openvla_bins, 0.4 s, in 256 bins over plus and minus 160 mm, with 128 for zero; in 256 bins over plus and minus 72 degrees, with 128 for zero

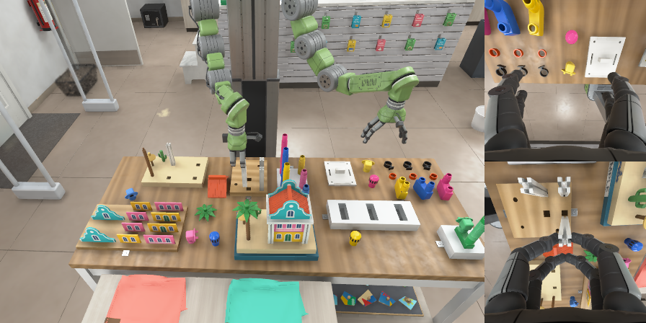R -14 3 1190, 4 74 67, -5 67 -74, 12, tips 19 -14 146, 18 14 146, -18 5 143, -18 -5 143. L 564 -95 1225, 4 73 68, -100 -1 8, 126, tips 18 74 147, 18 -74 147, -18 -74 147, -18 74 147. Base. Camera 986, -4 -73 -68

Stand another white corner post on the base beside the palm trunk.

46 118 124 128 128 128 0 128 128 128 128 128 128 128 128 128 128 128 128 128 128 128 128 128 128 255 128 128 128 128 128 128 128 128 128 128 128 128 128 128 128
